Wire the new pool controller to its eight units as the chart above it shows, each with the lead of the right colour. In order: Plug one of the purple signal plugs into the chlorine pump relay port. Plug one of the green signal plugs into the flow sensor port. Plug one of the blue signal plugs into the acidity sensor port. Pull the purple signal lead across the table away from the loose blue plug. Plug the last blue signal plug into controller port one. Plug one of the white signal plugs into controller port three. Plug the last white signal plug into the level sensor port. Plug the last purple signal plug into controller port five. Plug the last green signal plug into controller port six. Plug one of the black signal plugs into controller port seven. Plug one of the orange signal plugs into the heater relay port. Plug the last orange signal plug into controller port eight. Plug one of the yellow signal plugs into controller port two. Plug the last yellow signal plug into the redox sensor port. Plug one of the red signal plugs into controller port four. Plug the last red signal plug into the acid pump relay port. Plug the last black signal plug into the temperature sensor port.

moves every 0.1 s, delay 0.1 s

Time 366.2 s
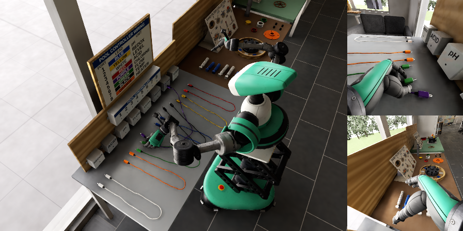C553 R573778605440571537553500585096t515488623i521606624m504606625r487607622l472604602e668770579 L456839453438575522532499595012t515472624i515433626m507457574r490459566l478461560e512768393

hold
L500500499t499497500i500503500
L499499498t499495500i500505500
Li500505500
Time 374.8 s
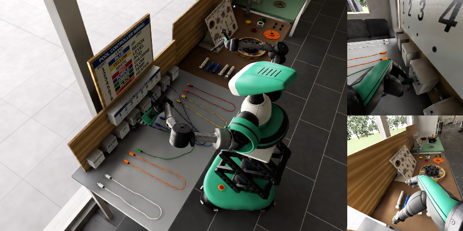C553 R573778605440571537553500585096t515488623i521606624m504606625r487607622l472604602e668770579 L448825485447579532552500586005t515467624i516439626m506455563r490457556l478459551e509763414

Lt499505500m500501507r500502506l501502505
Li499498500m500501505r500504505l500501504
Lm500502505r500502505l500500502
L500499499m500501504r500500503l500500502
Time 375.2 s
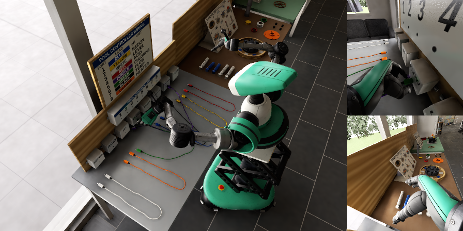C553 R573778605440571537553500585096t515488623i521606624m504606625r487607622l472604602e668770579 L448825485447579532552500586013t515473624i516433625m506456568r490459561l478461555e509763414

L503495498r500499503
L507489495r500500502
L516483491m500499502r500500502l501500502
L525480485r500501501
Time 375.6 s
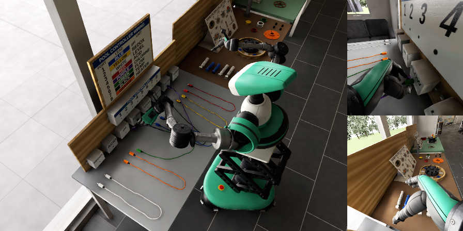C553 R573778605440571537553500585096t515488623i521606624m504606625r487607622l472604602e668770579 L449823484447579532552500586013t515473624i515433625m506458572r490459565l478461557e509762412

L535482483m500499502
L544488485500499500500l500500501e505491482
L549494498501497501500e501493499
L549497512501496502500e498495518
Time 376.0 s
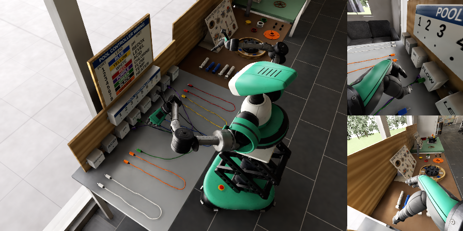C553 R573777605440571537553500585096t515488623i521606624m504606625r487607622l472604602e668770579 L463816478447579532551500586013t515473624i515433625m507457574r490460566l479461559e511759403

L544505520501496503500e496498530
L537512520501497503500
L525520513501498501500
L511524505500499500500
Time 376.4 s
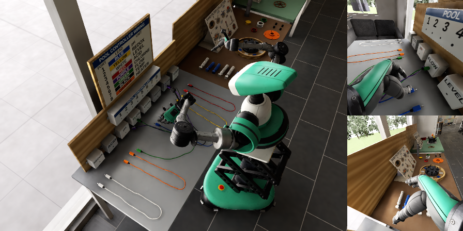C553 R573778605440571537553500585096t515488623i521606624m504606625r487607622l472604602e668770579 L481818484442576531547500588013t515473624i515433625m507457574r490460566l479461559e510758413

L502522501
L500516500
L500508500
hold
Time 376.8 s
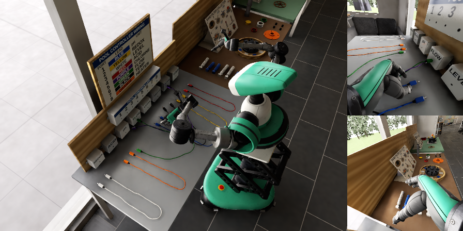C553 R573777605440571537553500585096t515488623i521606624m504606625r487607622l472604602e668770579 L484826486442576530546500589013t515473624i515433625m507457574r490460566l479461559e509762418

hold
L495505500
L489511501501500500500
L485516502
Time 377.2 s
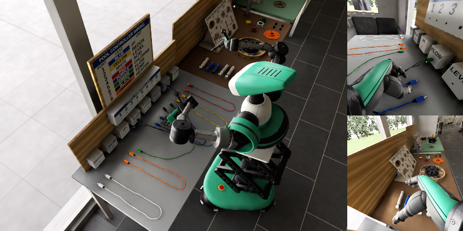C553 R573777605440571537553500585096t515488623i521606624m504606625r487607622l472604602e668770579 L483828486442576530546500589013t515473624i515433625m507457574r490460566l479461559e509762418

L483518502
L488518501
L494515501
L498511501
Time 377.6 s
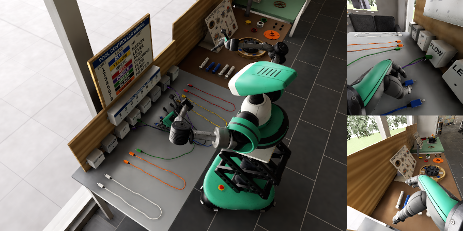C553 R573778605440571537553500585096t515488623i521606624m504606625r487607622l472604602e668770579 L477835487442575531546499589013t515473624i515433625m507457574r490460566l479461559e508766419

L499508500
hold
hold
L500500500
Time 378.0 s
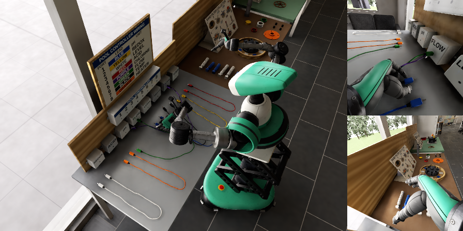C553 R573778605440571537553500585096t515488623i521606624m504606625r487607622l472604602e668770579 L476839487442575531546499589013t515473624i515433625m507457574r490460566l479461559e508768420

hold
hold
hold
L500500499i500502500
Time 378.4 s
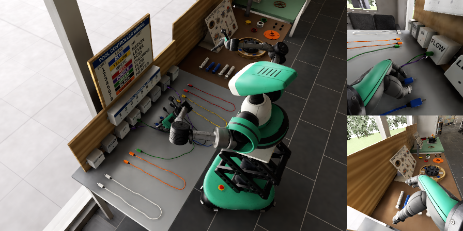C553 R573778605440571537553500585096t515488623i521606624m504606625r487607622l472604602e668770579 L476839487442575531546499589013t515473624i515433625m507457574r490460566l479461559e508768420

L499500498t500496500i501505500
hold
Li501505500
Lt499497500i500505500
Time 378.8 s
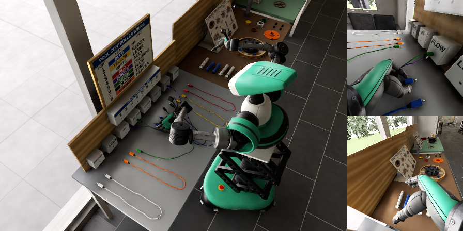C553 R573778605440571537553500585096t515488623i521606624m504606625r487607622l472604602e668770579 L476839486442575531546499589009t516470624i516437626m507457574r490460566l479461559e508768420

Lt499497500i500505500
Lt499497500i500505500
Lt500501500i500502500
Lt500494498i501508497m500500499
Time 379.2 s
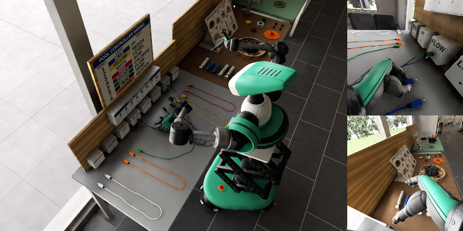C553 R573778605440571537553500585096t515488623i521606624m504606625r487607622l472604602e668770579 L476839486442575531546499589004t515468624i516441626m507456574r490460566l479461559e508768420

Lt501487496i503514495m500500497r500500497l500500497
Lt501489497i502511496l501500497
Lt500492499i501507498m500500497r500500497
Lm500500497r500500497l501499498
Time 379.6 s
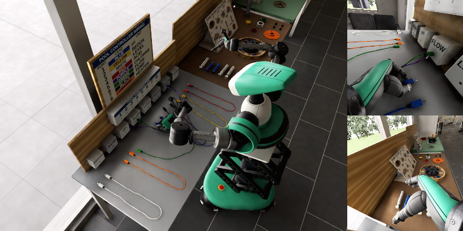C553 R573778605440571537553500585096t515488623i521606624m504606625r487607622l472604602e668770579 L476839486442575531546499589003t516468624i517444625m507456572r490460563l479461557e508768420

Lt500492498m500500497l500500498
Li501509498m500500497r500500497l500500498
Lm500500497r500499497l500500498
hold
